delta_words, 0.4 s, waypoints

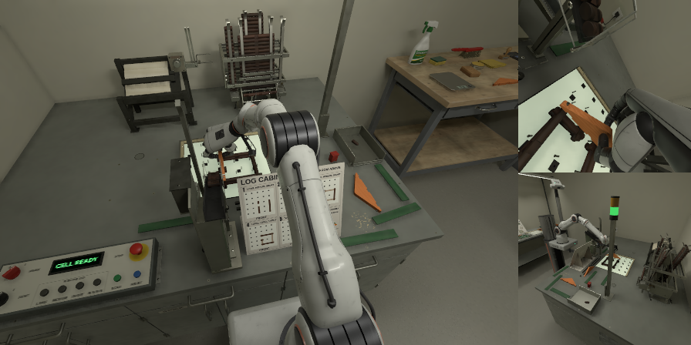R -172 735 781, -8 91 40, -98 1 -20, 2, tips 25 49 154, 26 80 157, 9 64 88, -14 61 80, -32 60 72. Base. Head -12 47. Camera 1641, 0 73 68, 100 0 0

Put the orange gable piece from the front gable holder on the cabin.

R left 1 down 10 near 2 tipnear 1 tipleft 1 close 2t501507497i501493497m500500500r500500500l501500500 B500500500 E501500
